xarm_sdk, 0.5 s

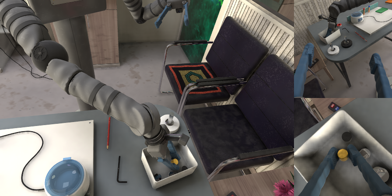R 779 -14 764, 43 31 -85, 59 -81 0, 20. L 378 312 1042, 50 -79 -36, -86 -39 -34, 124. Camera 890 -308 1390, -48 49 -73, 65 76 8
right.set_servo_cartesian([778.6, -13.5, 764.1, 179.9, -32.0, 36.0])
right.set_gripper_position(140)
left.set_servo_cartesian([378.5, 311.9, 1042.2, -137.1, -60.2, -104.4])
left.set_gripper_position(850)

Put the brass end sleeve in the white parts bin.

right.set_servo_cartesian([779.0, -13.1, 763.4, 179.7, -32.1, 36.1])
right.set_gripper_position(223)
left.set_servo_cartesian([378.4, 311.8, 1042.2, -137.0, -60.3, -104.5])
